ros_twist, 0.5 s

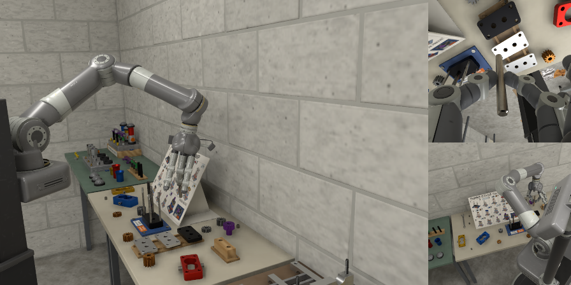R 386 -375 236, -11 18 -98, -91 -41 3, 6, tips 0 -15 175, 30 95 176, 0 14 177, -30 103 173. Base. Camera -706 -1123 645, 86 47 -21, 48 -88 -3

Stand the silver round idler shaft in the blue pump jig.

twist: {linear: {x: 0.044, y: 0.161, z: 0.009}, angular: {x: 0.00, y: 0.02, z: -0.71}}
gripper: {position: 0.000}
thumb: {thumb_x: 0.000, thumb_y: 0.000, thumb_z: 0.000}
index: {index_x: 0.000, index_y: 0.000, index_z: 0.000}
middle: {middle_x: 0.000, middle_y: 0.000, middle_z: 0.000}
ring: {ring_x: 0.000, ring_y: 0.000, ring_z: 0.000}
cmd_vel: {linear: {x: 0.000, y: 0.000}, angular: {z: 0.000}}
